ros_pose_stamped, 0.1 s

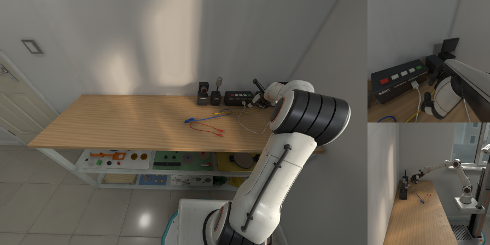R 757 -295 68, 37 28 -89, 61 -79 0, 10, tips 24 44 155, 25 90 157, 9 61 105, -14 57 94, -30 55 85. Base. Camera 23 158 614, 71 2 -71, 3 -100 0
pose: {position: {x: 0.7570, y: -0.2947, z: 0.0680}, orientation: {x: -0.920, y: -0.313, z: -0.225, w: 0.077}}
gripper: {position: 0.0104}
thumb: {thumb_x: 0.0241, thumb_y: 0.0438, thumb_z: 0.1546}
index: {index_x: 0.0249, index_y: 0.0896, index_z: 0.1566}
middle: {middle_x: 0.0090, middle_y: 0.0614, middle_z: 0.1054}
ring: {ring_x: -0.0142, ring_y: 0.0572, ring_z: 0.0936}
little: {little_x: -0.0301, little_y: 0.0552, little_z: 0.0846}
base: {forward: 0.0000, left: 0.0000, turn_left: 0.000}

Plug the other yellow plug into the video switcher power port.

pose: {position: {x: 0.7540, y: -0.2680, z: 0.0679}, orientation: {x: -0.895, y: -0.374, z: -0.224, w: 0.097}}
gripper: {position: 0.0099}
thumb: {thumb_x: 0.0242, thumb_y: 0.0438, thumb_z: 0.1546}
index: {index_x: 0.0248, index_y: 0.0889, index_z: 0.1561}
middle: {middle_x: 0.0090, middle_y: 0.0615, middle_z: 0.1053}
ring: {ring_x: -0.0143, ring_y: 0.0573, ring_z: 0.0937}
little: {little_x: -0.0300, little_y: 0.0559, little_z: 0.0838}
base: {forward: 0.0000, left: 0.0001, turn_left: 0.000}
